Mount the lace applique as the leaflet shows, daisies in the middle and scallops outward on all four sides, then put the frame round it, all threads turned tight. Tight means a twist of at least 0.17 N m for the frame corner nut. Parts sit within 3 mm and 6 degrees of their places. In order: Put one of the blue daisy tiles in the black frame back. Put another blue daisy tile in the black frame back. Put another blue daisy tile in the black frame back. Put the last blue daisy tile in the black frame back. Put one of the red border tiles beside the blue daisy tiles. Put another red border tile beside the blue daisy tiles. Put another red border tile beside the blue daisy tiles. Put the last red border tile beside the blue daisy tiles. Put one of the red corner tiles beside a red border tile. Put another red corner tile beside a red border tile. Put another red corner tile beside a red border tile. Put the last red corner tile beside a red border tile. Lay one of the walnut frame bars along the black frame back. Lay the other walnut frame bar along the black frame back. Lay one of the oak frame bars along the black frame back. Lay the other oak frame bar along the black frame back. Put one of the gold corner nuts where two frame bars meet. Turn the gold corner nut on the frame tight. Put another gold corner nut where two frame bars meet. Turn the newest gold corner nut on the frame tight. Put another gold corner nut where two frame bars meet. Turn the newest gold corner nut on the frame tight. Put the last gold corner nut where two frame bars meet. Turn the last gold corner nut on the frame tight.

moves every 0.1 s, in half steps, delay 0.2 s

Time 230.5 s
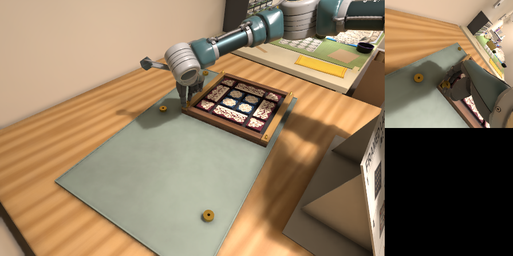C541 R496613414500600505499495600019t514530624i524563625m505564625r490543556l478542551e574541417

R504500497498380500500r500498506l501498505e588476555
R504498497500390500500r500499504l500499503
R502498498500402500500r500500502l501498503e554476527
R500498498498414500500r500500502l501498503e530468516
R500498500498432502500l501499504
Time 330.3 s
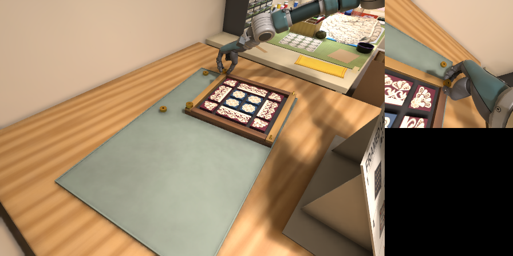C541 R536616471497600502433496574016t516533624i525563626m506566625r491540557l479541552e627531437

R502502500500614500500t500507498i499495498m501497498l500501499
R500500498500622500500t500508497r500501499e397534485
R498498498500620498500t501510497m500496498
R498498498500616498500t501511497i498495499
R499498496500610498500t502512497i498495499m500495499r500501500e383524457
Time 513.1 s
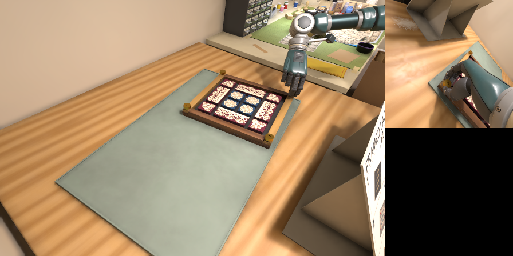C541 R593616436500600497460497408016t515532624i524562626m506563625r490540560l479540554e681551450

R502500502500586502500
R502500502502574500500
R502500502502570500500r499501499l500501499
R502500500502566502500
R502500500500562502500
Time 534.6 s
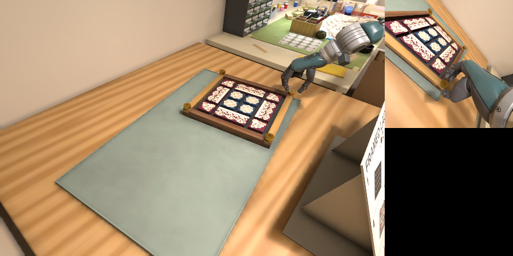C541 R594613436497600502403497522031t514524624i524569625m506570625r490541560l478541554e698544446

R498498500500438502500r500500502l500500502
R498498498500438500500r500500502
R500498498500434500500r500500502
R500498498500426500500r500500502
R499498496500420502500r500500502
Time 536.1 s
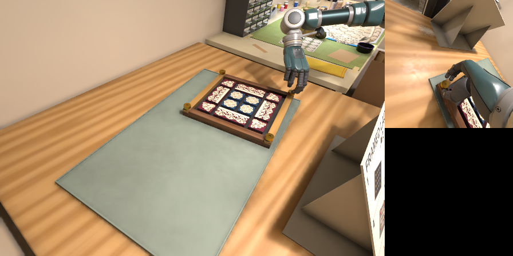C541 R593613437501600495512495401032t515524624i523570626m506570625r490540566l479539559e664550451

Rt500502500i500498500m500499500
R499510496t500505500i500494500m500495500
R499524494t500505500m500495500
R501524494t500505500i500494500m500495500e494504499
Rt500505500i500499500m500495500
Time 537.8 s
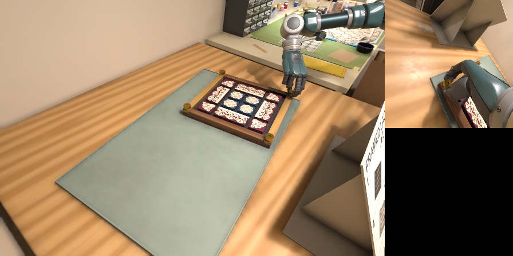C541 R593617437501600495505495400017t515531624i524562626m506564625r490540559l479540554e665551451

R502498500500608502500e606486494
R502500500500616502500r499501499l500501499
R502498500500604502500
R500498498500586502500r500501499
R500500500502576500500
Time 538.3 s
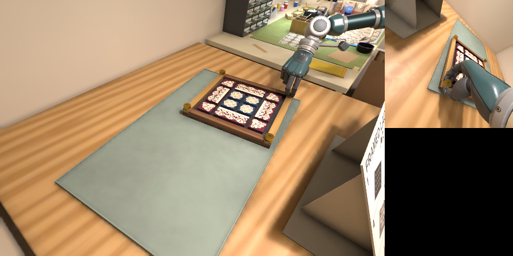C541 R593617436498600497431496428016t514532623i524563625m506564625r490541557l478541551e684548450

R502500500502570500500
R502500498502566500500t503512497r500501499
R502500498500562500500
R502500498500558500500
R500498498502544502500t503511497m500494498
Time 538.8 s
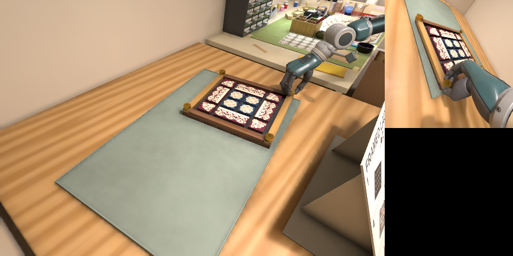C541 R593617436497600499401496485016t515532624i524563625m506563625r490542556l478542551e696545447

R500498500502522502500t503512497
hold
hold
Rt504513496
R500498500500506498500t504517494i498489497m499491497r499500501
R500500498500526498500t506528488i497484494m499486494
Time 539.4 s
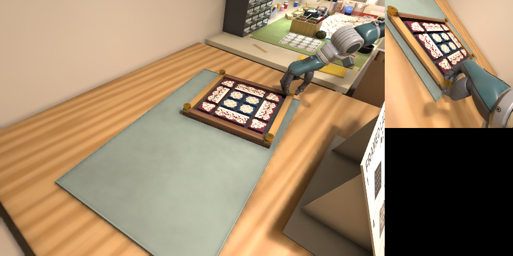C541 R593617436495600501401495510016t514532624i524562625m507563625r490543556l478542551e698546446

R500500498502546500500t506531486i496482493m499484493
R500500498502552500500t507532485i496481493r500501500
R500498498500552500500m500484493
R500498498500552500500t508532485m500484493
R500498498502550500500r500500499
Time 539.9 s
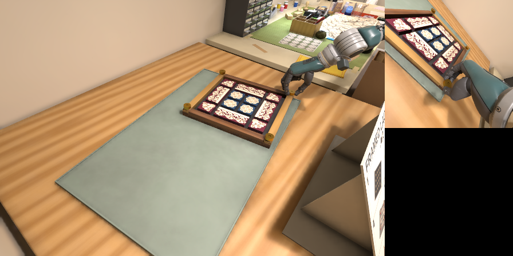C541 R593617435496600502409496540014t513533624i525561625m506562625r490543556l478542551e694548447

R500498498502550500500
R500498498500550500500
R500498498500550500500t512532485m499483492
R500498498500550498500
R502498498500550498500
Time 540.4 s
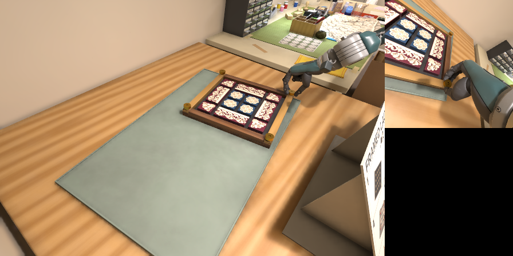C541 R593617435497600503436495577013t511533623i525560625m507563625r490543556l478542551e684554449

R502498498502546500500t514533485
R502498498502528500500
R501498496500510498500t516533484i495482492m497482491
hold
Rt517533484i496481492m498483492
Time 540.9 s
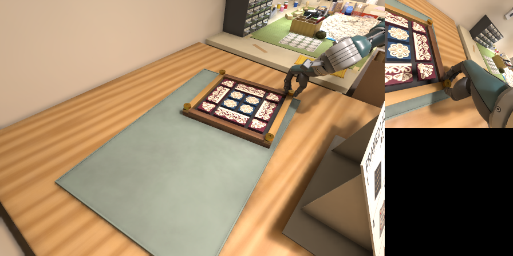C541 R593617436498600505466495594013t510533623i525561626m508563625r490543556l478542551e675558449

Ri497480491m501486493
Ri496478491m501491496
hold
hold
hold
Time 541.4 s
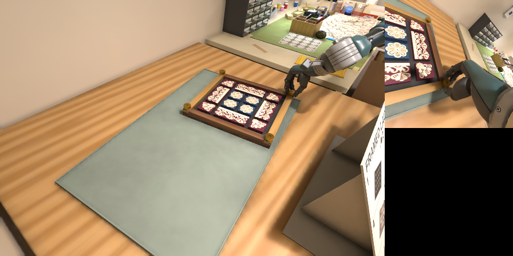C541 R594617436499600505466495594012t513534623i525563626m505558624r490543556l478542551e675558449

R500498498500500500500
hold
Rt515533484i496476490
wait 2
Ri489475489m501497499
Rt512533483i488475488m501499500
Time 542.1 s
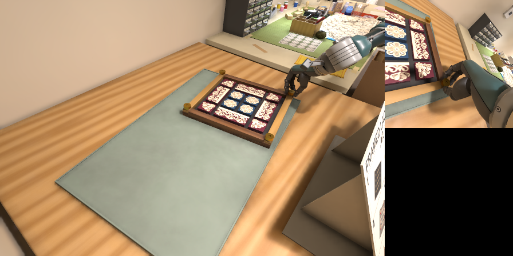C541 R594617436499600505467495594009t515534624i530561625m505554622r490543556l478542551e675558449

Rt510527489i489477490m500499500
R491500493498486502500t504511496i497491497m500499499
R491500493498474502500t501500500i506498499m500499499
R491500491498470502500t501500500i508499500m500501500
R491498491500472500500t501499500i503501500m500502500
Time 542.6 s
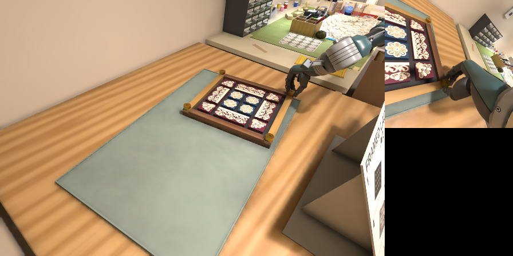C541 R594617436499600505464495593012t514532624i522564626m505554622r490543556l478542551e676558449

R491498491500478500500t501499499i502502499m500503500
R491496491500486502500t501496499i502505499m500507500r500500501l500500501
R493492491498490502500t500491500i499509499m501515502r500498504
R493486493498486502500t500493501i496506501m501518504r500499503l501498505
R497484496500454500500t499497501i494502501m502515503r500498506l500499503
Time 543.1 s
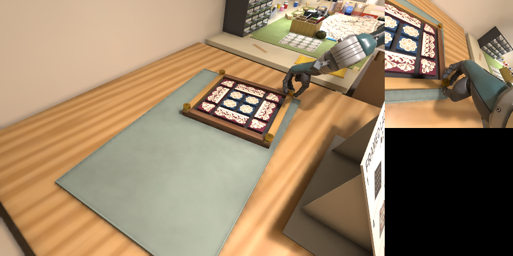C541 R594617436498600504446495584019t516528623i532567625m505558622r490543557l478542552e682555449

R502484502500416500500m501504501l501498504
R506486503500408500500i497499500m500497500r500500504l501498503e577452486
R504492501500418502500r500500502l501499503e553464487
R500498500498428502500r500500502e533480490
R500498500498440502500r500500502l500500501
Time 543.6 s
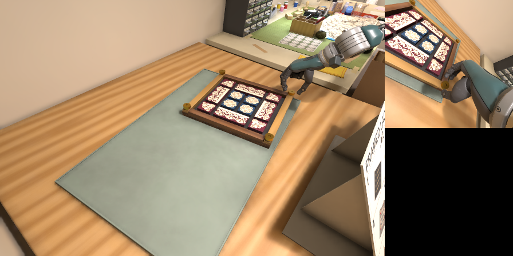C541 R593613436497600503412496548034t515523624i525571626m506573625r490540563l479539557e694548447

R498496500500466502500l500500501
hold
R500500498500498500500
R502500498
hold
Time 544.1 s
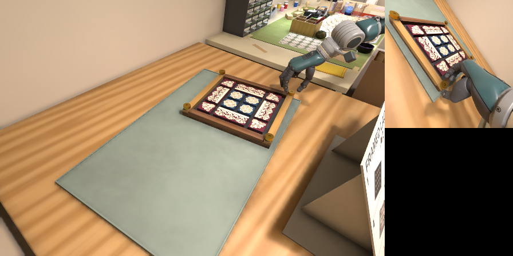C541 R593613436496600501400496508032t515523624i524571626m506571625r490541566l479539559e698546446

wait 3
R502498498
hold
hold
R501510496t500501500i499498500m500499500
R503520494t500505500i499494500m500495500
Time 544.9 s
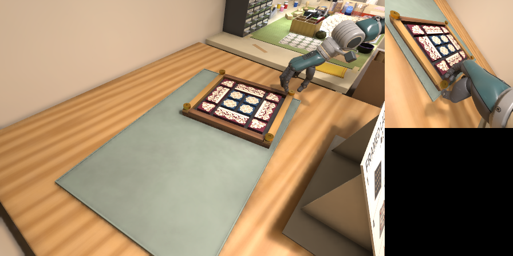C541 R593613436496600500400496508032t515523624i524571626m506571625r490541566l479539559e698545446

R503516494t500505500
R501506496t500505500i500494500m500495500
Rt500505500i500499500m500495500
Rt500504500m500495500
Rt500504500m500501500
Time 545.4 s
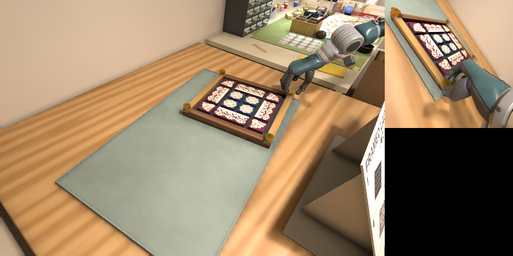C541 R593616436496600500400496508021t515529625i524566626m506565625r490541566l479539559e698546446

Rt500506498i500494498m500497498
Rt502518494i499488497m500490496r500500498l500501498
Rt503528488i498482494m499483493r500500497l501500497
R500498498500502500500t503525490i497484495m499485494r500500497l501501497
R500498498500504500500t503522492i497487496m500488495r500500497l501501497
R502498498500510500500t504523491i497487496r500500497
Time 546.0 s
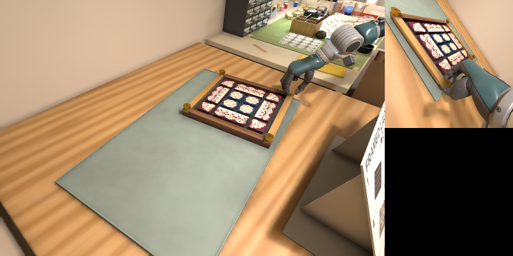C541 R593616436496600500400496508014t514534624i525564625m505563625r490541563l479539557e698546446

R502500498502518500500t504527489i497485495m500486494r500500497l500500498
R501500496502534500500t505530486i497483494m499484493r500500497l500500498
R501500496500546500500t506531485i497482493m499483492l500500498
R500500498500552500500r500501497l500501498
R500498498500550500500e473508508
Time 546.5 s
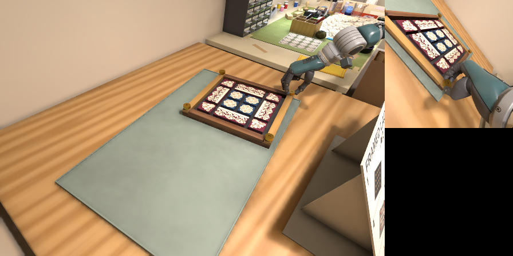C541 R593616435496600501405496531014t512534623i525563625m505563625r490540559l479540553e697548446

R500498498500532500500
R499496496500512502500t511530486r499501499l500501499
R499496496
Rt512530486i495482493m501486493r500501499
hold
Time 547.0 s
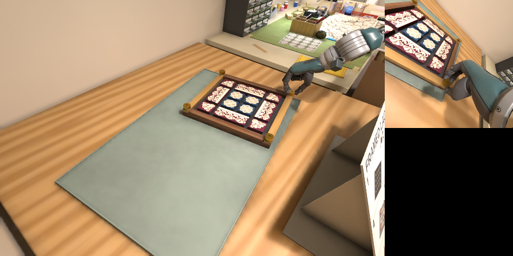C541 R594616436496600502415495553012t510535623i526563625m505561624r490542556l478542551e694549447

hold
Rt513530486i495481493
hold
R499498494500502500500
R497498492500512498500
R497498492500524498500t514531485
R497498492500530500500
R497498492500530500500
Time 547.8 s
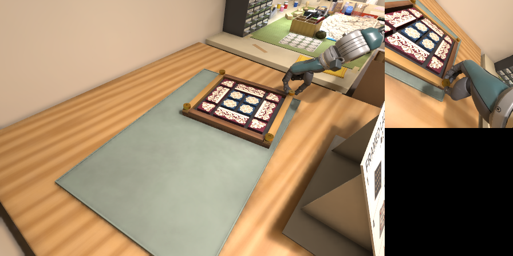C541 R594616436496600503417496556013t511535623i524564626m507561624r490542556l478542551e692549447

R497498492500520500500
Rt516530485i497479492m499490495
Ri498478491m500502502
Rt515527486m499500500
hold
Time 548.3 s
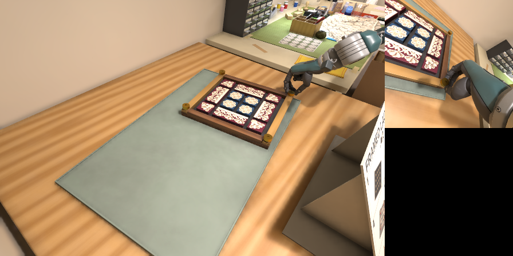C541 R594616436497600503430496571004t512537622i523564626m506549619r490542556l478542551e688552448

hold
hold
R493490493t514522490i496482493m501502501
R493482491t514518493i496484494m501504502
R495476493t512515495i496485495m501504503
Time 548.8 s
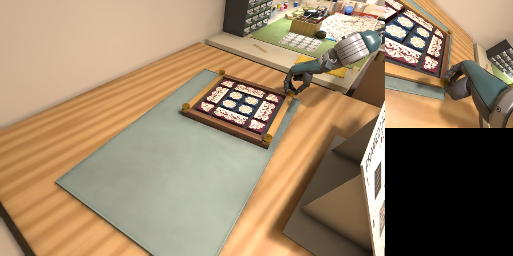C541 R594616436498600503430496571005t514537623i525564626m505549619r490542556l478542551e688552448

R495474495t508513495i498488496m500504502
R495484495t497510496i501496499m500500501
Rt495507498i501497500
Rt496506499
Rt496494504i501501502m500502503r500498510l501497509
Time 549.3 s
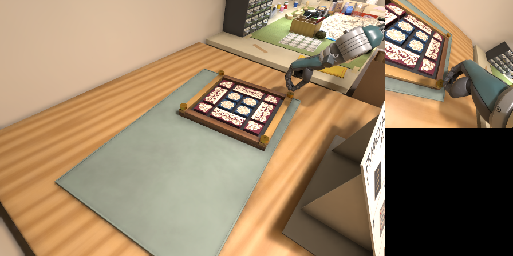C541 R593612435497600503429496570000t520545620i523556623m506553622r490542556l478542551e687551449

Rt497495503i501499501m500501503
R502500498t498498502i500497500m500499502
R499500496500488500500t499492501i500504500m500506501
R499502494500454500500t500486500i500511500m500512500
R501504494500424500500t500483500i500515500m500516500
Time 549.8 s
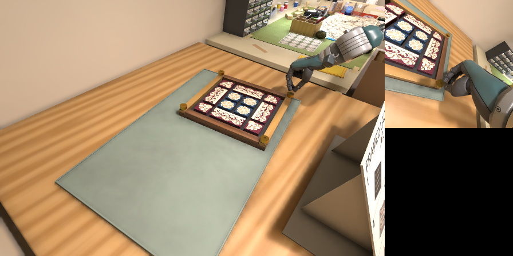C541 R593612435497600503429496570000t515541624i524555625m506554625r490540566l479539559e688551448

R502502498500420500500
R500498500500426502500
R498496500500444502500
R500496500500474502500e508486499
hold
